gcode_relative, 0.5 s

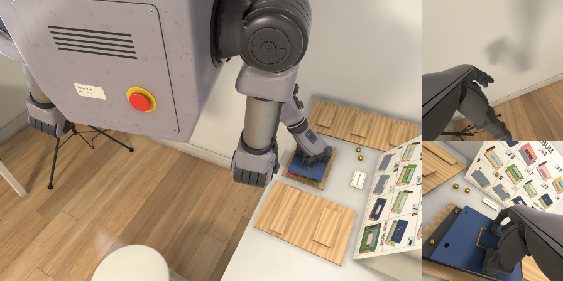R 338 -354 782, 0 0 -100, -34 -94 0, 21, tips 15 22 109, 23 71 110, 5 45 62, -12 43 55, -28 40 51. L 487 386 893, 0 0 -100, -100 0 0, 96, tips 15 12 123, 26 -105 124, 5 -106 125, -16 -106 122, -40 -102 103. Base. Camera -405 -270 1619, 65 23 -73, 29 -96 -5

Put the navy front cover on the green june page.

T1 G91 G1 X11.8 Y-2.3 Z-1.4 A0.1 B-0.1 C-0.4 S5.9
